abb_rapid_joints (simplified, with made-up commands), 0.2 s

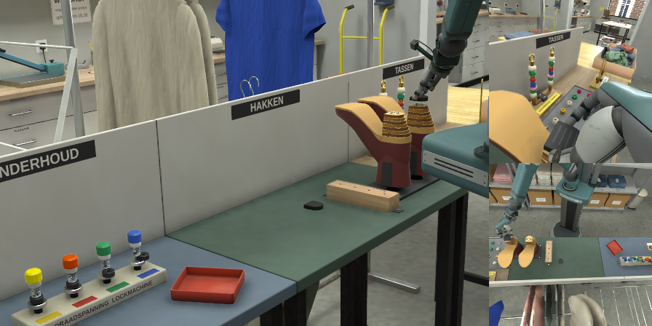R joints 22 36 103 -6 46, 680 -214 1067, 45 29 -85, 54 -84 0, 25, tips 15 17 124, 15 71 126, 7 44 65. Torso joints 738. Base. Camera -924 1005 1440, 89 -36 -28, -39 -92 -4
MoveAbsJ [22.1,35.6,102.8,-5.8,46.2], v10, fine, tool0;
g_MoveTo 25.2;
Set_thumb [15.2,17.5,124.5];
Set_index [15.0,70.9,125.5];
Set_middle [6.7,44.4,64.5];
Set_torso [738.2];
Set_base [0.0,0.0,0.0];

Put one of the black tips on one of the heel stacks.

MoveAbsJ [22.2,35.9,102.7,-5.9,46.2], v20, fine, tool0;
g_MoveTo 10.4;
Set_thumb [15.2,22.5,123.5];
Set_index [15.5,65.4,124.5];
Set_middle [6.7,44.4,66.0];
